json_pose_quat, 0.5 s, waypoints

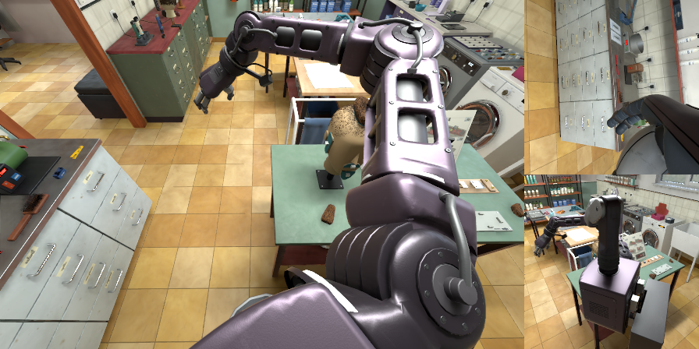R 577 -217 1340, 48 -12 -87, 5 99 -11, 64, tips 12 2 104, 20 78 105, 5 78 105, -8 34 55, -18 33 50. Base. Head -35 53. Camera 113 -44 1651, 49 -34 -80, -57 -82 0
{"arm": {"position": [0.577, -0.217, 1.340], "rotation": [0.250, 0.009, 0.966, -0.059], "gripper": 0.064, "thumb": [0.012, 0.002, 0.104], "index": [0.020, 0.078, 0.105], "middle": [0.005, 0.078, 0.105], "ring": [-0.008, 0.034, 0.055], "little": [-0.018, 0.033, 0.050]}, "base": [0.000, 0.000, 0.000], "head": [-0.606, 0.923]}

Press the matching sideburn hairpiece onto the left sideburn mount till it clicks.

{"arm": {"position": [0.478, -0.289, 1.195], "rotation": [0.193, -0.287, 0.937, -0.055], "gripper": 0.062, "index": [0.020, 0.076, 0.106], "middle": [0.005, 0.076, 0.105], "ring": [-0.008, 0.033, 0.056]}}
